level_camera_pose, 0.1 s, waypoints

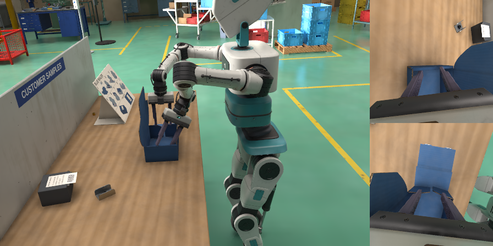R -159 728 1539, -1 100 -1, 100 1 2, 65. L -142 740 1321, -47 85 -23, -85 -51 -15, 56. Base. Camera 820, -3 43 90, 100 6 0
R460682635499600499600501502065 L464685580453585477415449485056 B500500500

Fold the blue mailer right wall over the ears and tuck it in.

R460685635500600500600500502066 L466689579460589479411457484052
